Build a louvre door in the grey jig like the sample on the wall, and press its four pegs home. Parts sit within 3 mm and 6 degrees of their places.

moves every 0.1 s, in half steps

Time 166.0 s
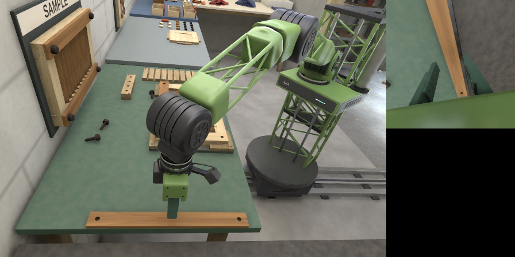C537 R498625340500600500506500400051e570543428

R499542502
R500562500
R500564500
R498552499
R500538500
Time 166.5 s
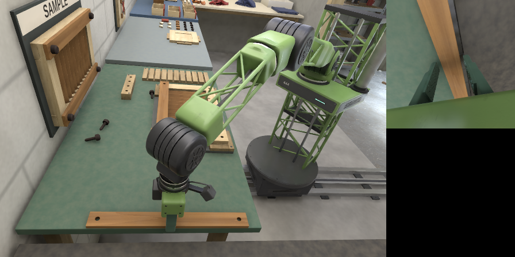C537 R498640340500600500506500400051e569548427

R500518500
hold
R500498500
R500500500498500499460
R500500500498500499460
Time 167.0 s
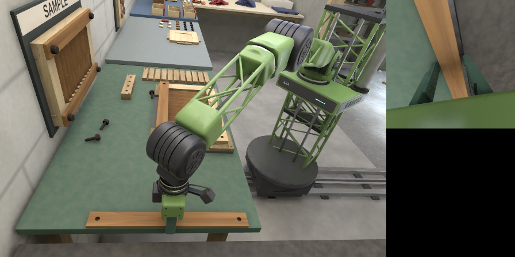C537 R498642340500600500506500400048e569549427

R500498500500500500460
R500500500500500500460
R500502500500500500490
R500500500500500500490
R501500498500500500490
R500500500
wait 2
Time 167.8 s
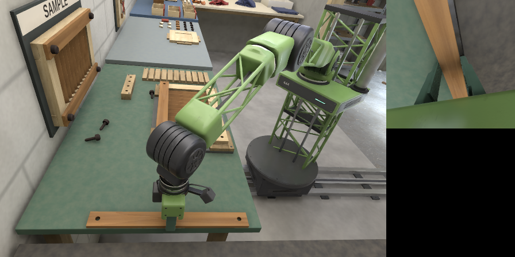C537 R498642340500600500506500400039e569549427

hold
hold
R500478500
R500454500
R502426505500502500500
R505418515500506500500
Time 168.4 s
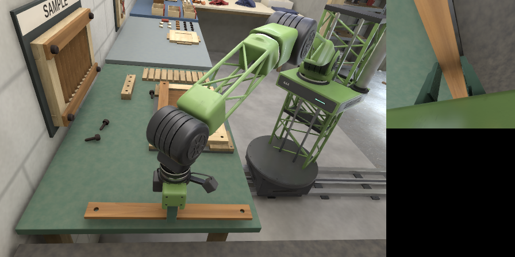C537 R498631341500600500505500400039e570544428

R512426541500516500500
R517446565500524500500
R523468584500530500500
R529486595501534498500
R531496602503536499500
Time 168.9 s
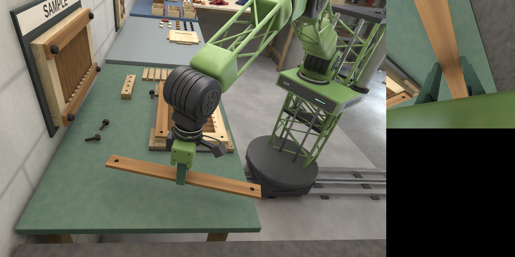C537 R504621361500600499479499402039e574516440

R531498602503538499500
R530498604500538500500
R530498604500538500500
R531498602501538498500
R531500602503538499500
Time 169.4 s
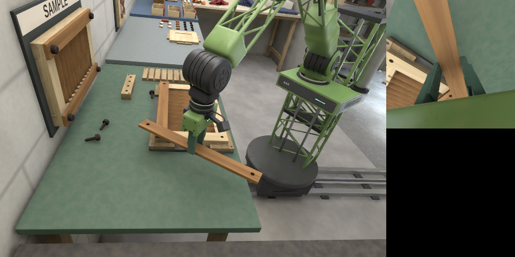C537 R513621389500600499445499416039e579493456

R530500604503536499500
R531498602501536498500
R528498603500538500500
R528498603500538500500
R531500602501538498500
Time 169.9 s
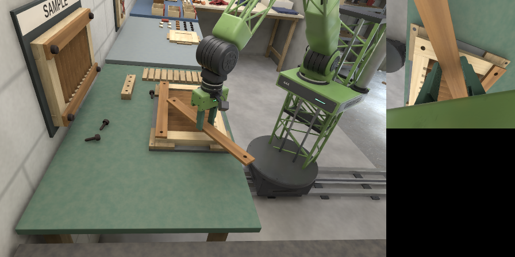C537 R521621417500600499420499441039e582477471

R531500602503538499500
R531498602502536501500
R531498602500536500500
R528500603501538498500
R528500603501538498500
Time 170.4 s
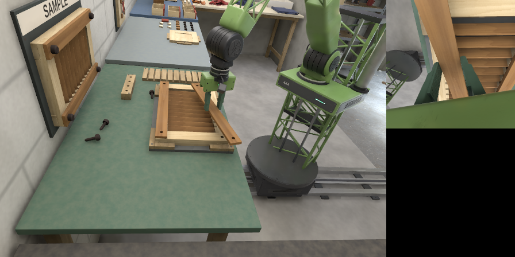C537 R529621445500600499404500473039e585466486

R528506597503534499500
R526512588502532501500
R517526560500522500500
R509536532501510498500
R503530510
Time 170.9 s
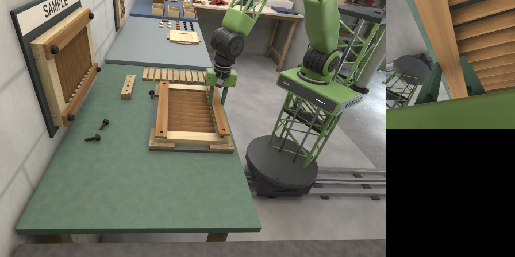C537 R534627462501600500400501493039e583463495

R500514500
R500500500499500502500
hold
hold
R500508500
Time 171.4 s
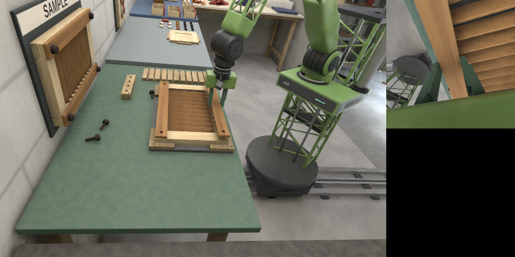C537 R534628462500600500400500493039e582464494

R500518500
R500520500
R500514500
hold
hold
R502502501
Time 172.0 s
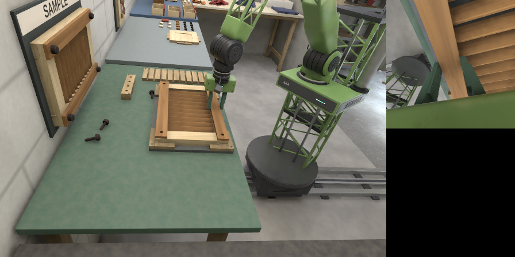C537 R534632462500600500400500493039e580467493

hold
R500502500500500500510
R500502500500500500509
hold
hold
R500496500
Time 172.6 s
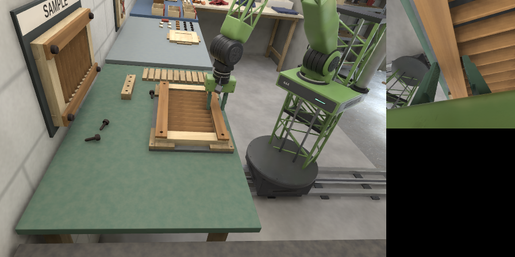C537 R534632462500600500400500493048e580467493

R498476499
R491456494498502499484
R468452479494502500500
R438460461489504500500
R417478450485506500500
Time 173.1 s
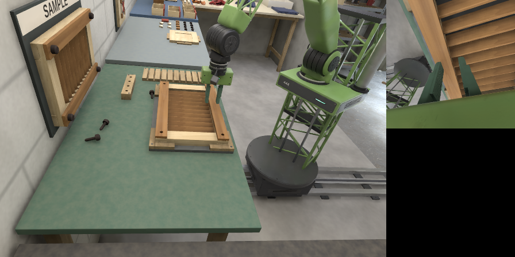C537 R527623458500600495400500495032e582464496

R406490444482506502500
R399498439482506502500
R399498439482506502500
R401498440480506501500
R401498440480506501500
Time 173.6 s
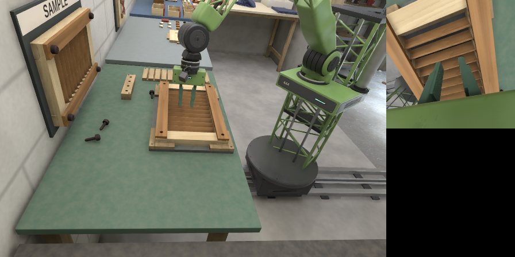C537 R501621442499598480400499501032e570474494

R399498439482506502500
R399496439482506502500
R401496440480506501500
R401496440480508503500
R399498439480508503500
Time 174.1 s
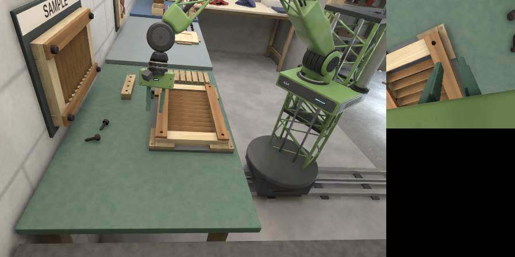C537 R474620426497593464400499507032e556489491

R399496439482506502500
R399498441482506502500
R401496440480508503500
R406496444481508503500
R414496447484506502500
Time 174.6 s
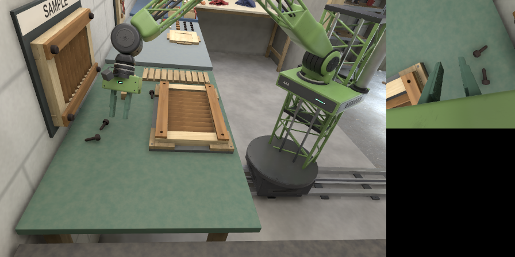C537 R447618410493586450401500513032e542508488

R431498458487504501500
R447500471488504502500
R472498485
R491500494
hold
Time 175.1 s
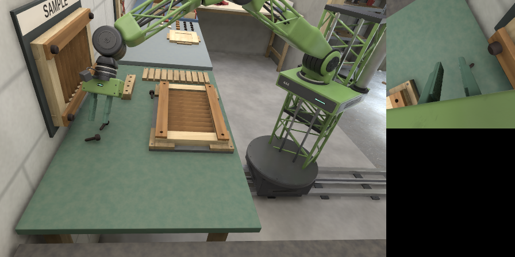C537 R436618403491582443401500515032e536519486

hold
hold
hold
B496502495
B487508481
B476515464
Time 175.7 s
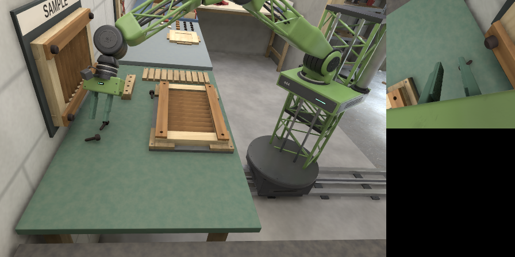C537 R435618409490582444402500517032e537519490

B470517456
B473514462
B484508479
hold
hold
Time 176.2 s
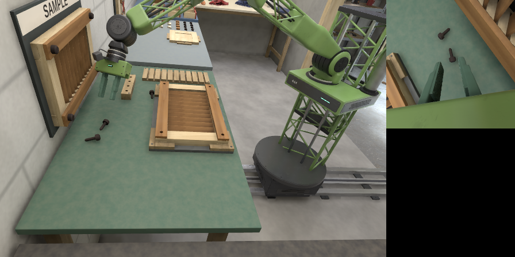C537 R433617438484582445404500528032e543519507

hold
hold
hold
R499520497500498500500
R500544494
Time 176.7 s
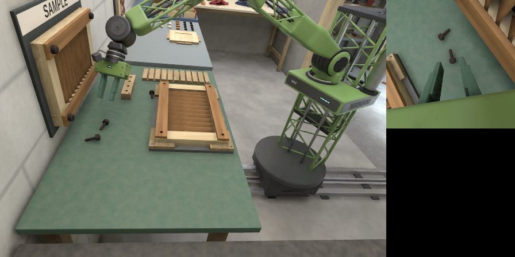C537 R432619437484582445404500527032e542520507

R499564491500496500500
R500566489500496500500
R496568483
R496560477500498500500
R496548477
